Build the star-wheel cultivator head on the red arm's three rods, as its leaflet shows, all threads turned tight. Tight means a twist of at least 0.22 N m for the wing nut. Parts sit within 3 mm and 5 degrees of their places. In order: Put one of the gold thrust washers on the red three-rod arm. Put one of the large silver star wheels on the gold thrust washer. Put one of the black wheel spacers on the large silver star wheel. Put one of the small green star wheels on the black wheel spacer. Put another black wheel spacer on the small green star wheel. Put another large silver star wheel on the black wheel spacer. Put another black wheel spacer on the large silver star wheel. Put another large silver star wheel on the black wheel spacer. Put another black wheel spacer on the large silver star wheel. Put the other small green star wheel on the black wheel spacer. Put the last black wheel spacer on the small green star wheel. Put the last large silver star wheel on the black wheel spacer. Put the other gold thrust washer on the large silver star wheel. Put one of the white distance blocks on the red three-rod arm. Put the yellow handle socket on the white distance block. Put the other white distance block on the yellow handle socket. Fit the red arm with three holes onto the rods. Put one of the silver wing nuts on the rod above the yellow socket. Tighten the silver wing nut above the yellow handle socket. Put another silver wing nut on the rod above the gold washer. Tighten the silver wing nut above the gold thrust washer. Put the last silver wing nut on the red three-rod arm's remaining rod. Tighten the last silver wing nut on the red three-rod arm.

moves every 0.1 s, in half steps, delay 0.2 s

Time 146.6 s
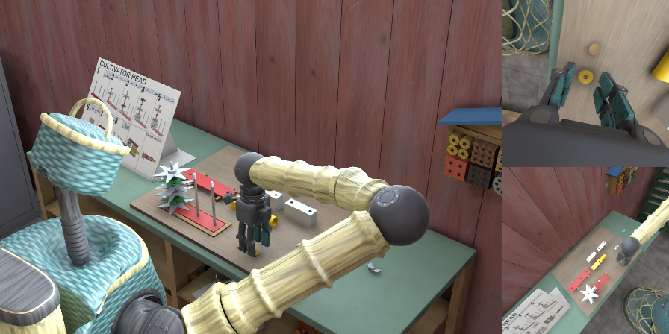C533 R502787600500600500567500574043e572697508

hold
hold
R499500502500500500474
hold
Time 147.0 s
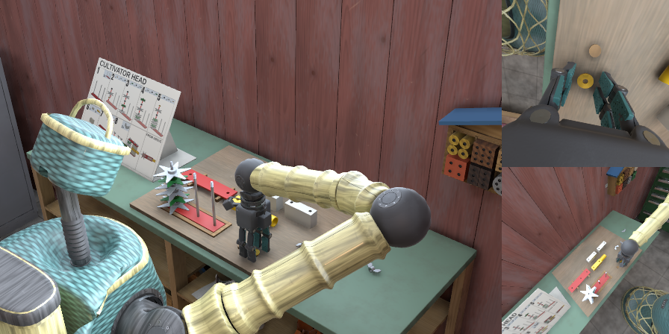C533 R501789600500600500567500574043e573699509

hold
hold
hold
hold
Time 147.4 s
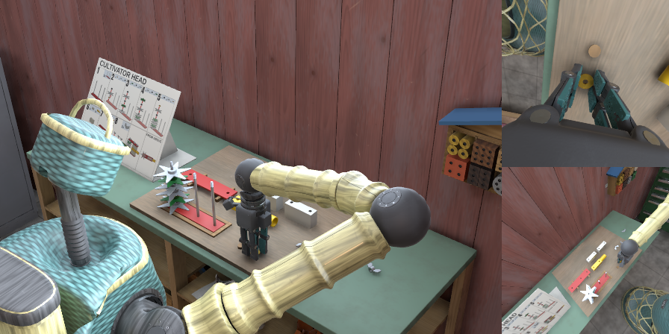C533 R501790600500600500567500574023e573699509

R495470504500500500493
R487438511
R473414526e476460512
R462402538498498499504e469456529
R455396546e460450538
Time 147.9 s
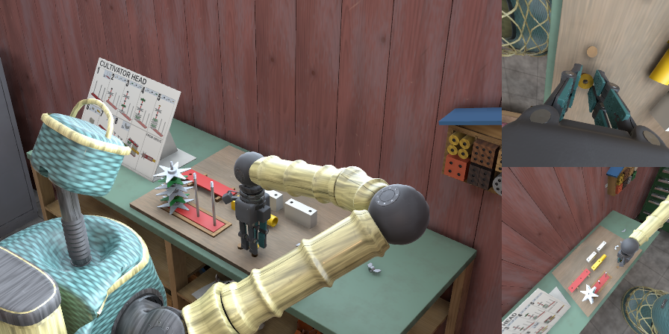C533 R500781601500600500567500574023e569693509

R449396550e456448540
R445400552e451450546
R441412560e449454554
R430438572e441460573
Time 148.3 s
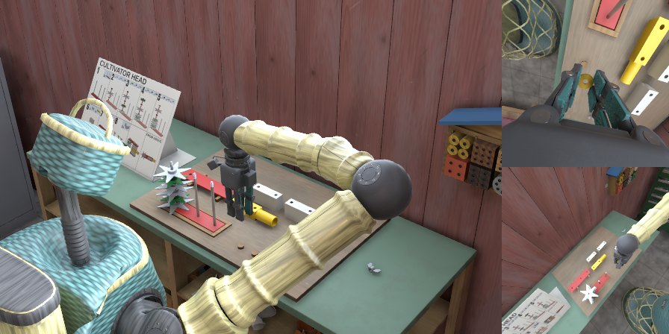C533 R489758612500600500566500575023e560682518

R419464581e436468591
R412488589e433480600
R411502591e431488601
R410506588e428494598
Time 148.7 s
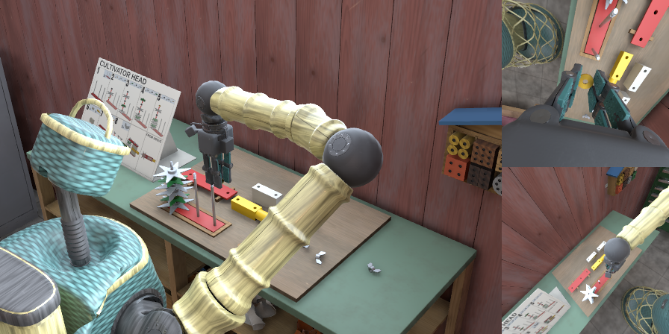C533 R474746627501600499566500575023e546675537

R411506587e425498594
R414508586e425504590
R422512579e430508581
R441520560e448510561
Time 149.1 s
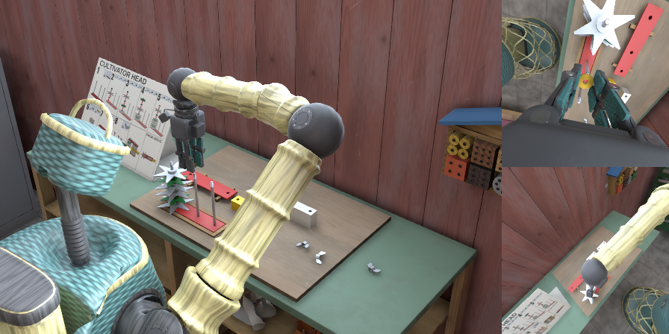C533 R454747647501600499566501575023e529674558

R462526537e470512540
R484518517
R495508504
hold
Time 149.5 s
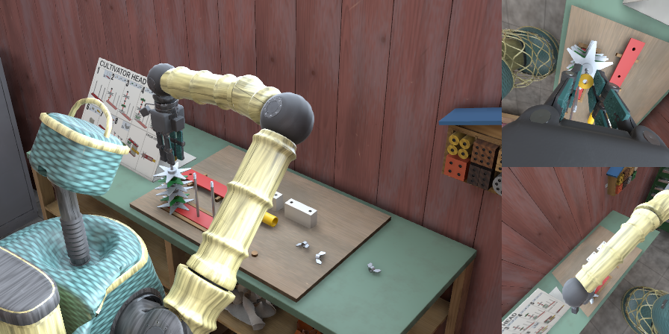C533 R443751658500600499566500575023e520676568

hold
R502500501
R502504501
R502508501
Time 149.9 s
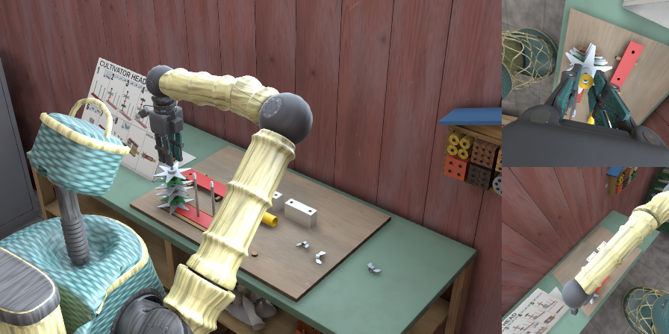C533 R443751658500600500566500575023e521676568

R500512500
R500512500
R500512500
R500510500
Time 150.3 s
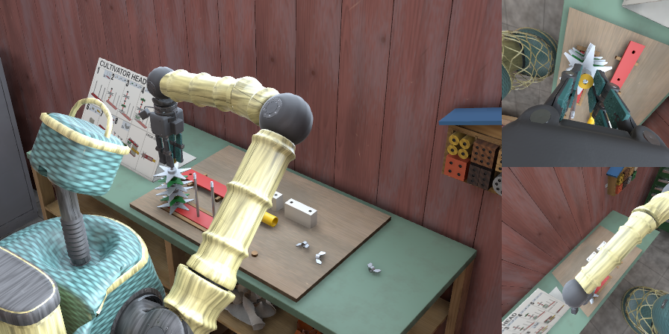C533 R443753658500600500566500575023e521677569

R500510500
R498510499
R498512499
R500510500
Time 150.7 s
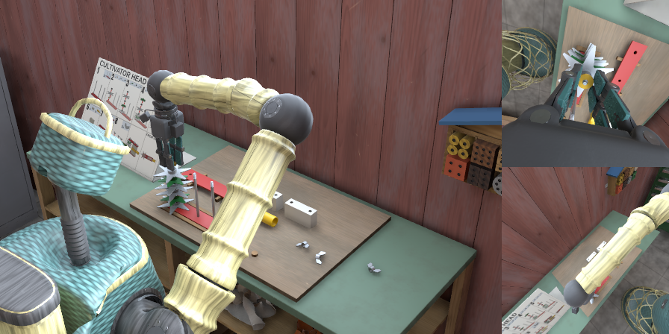C533 R443756658500600500566500575023e521678569

R500506500
hold
hold
hold
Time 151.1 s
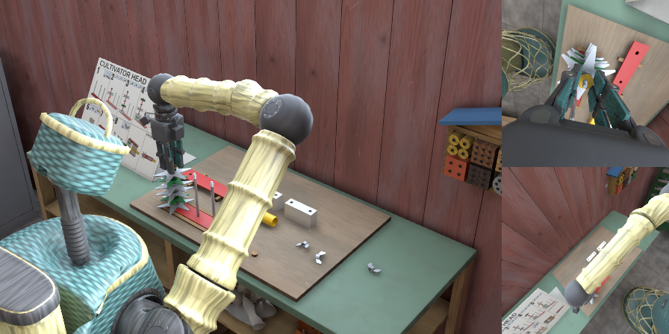C533 R443757658500600500566500575023e521678570

R500502500
R500504500500502500517
hold
hold
hold
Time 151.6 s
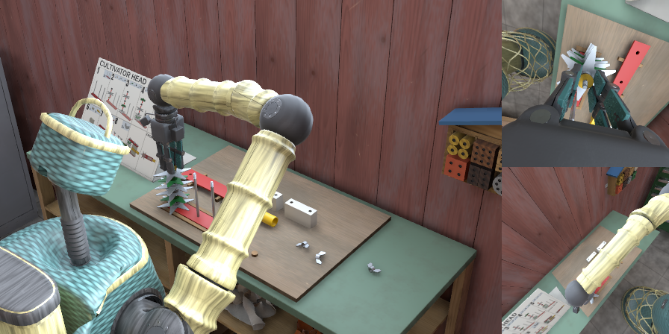C533 R443758658500600500567500574036e521678570

hold
hold
R500476500e503498495
R504450500e502490488
R530436500e513486475
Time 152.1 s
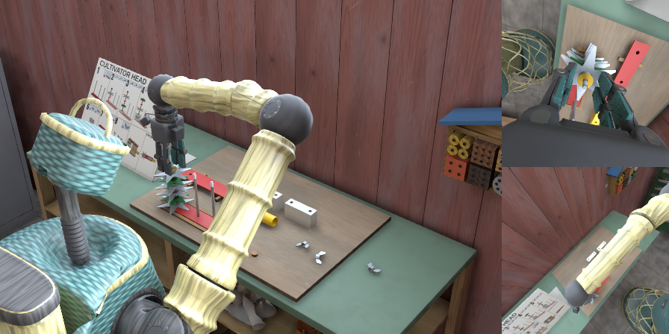C533 R443756658500600500567500574040e521678569

R556442500e528492468
R583480501e546508468
R598522502500500500503e559522470
R603544502e562530472
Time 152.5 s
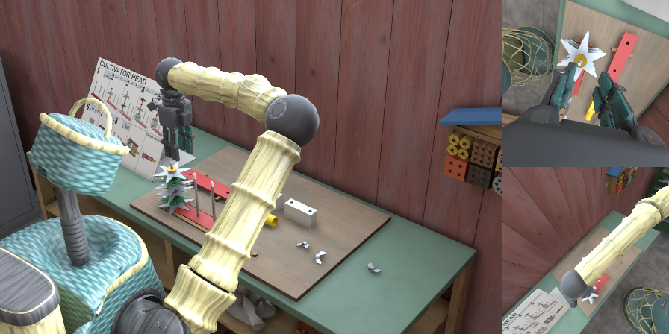C533 R454746658500600500567500574040e527677563

R602546500e560532473
R602546500e558532472
R602546500e553532472
R604546501e551534473
